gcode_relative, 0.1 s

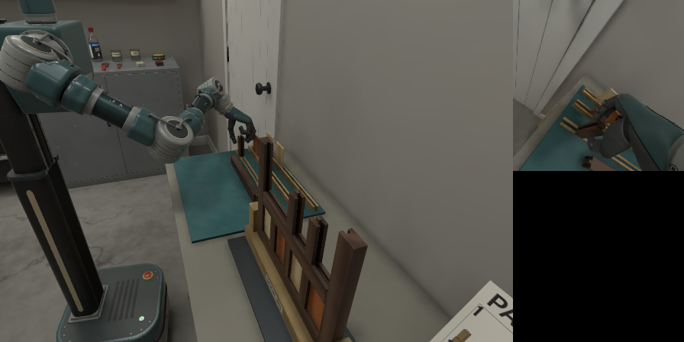R 576 114 85, 1 -9 -100, 99 15 0, 34, tips 15 22 125, 24 71 126, 6 71 126, -10 40 66, -22 39 59. Base. Camera 425 -944 571, 17 85 -51, 98 -19 1

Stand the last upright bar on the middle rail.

G91 G1 X0.0 Y0.0 Z0.0 A0.0 B0.0 C0.0 S22.7
M100 (thumb) 0.0 3.0 0.0
M100 (index) 0.0 -3.0 0.0
M100 (middle) 0.0 -3.0 0.0
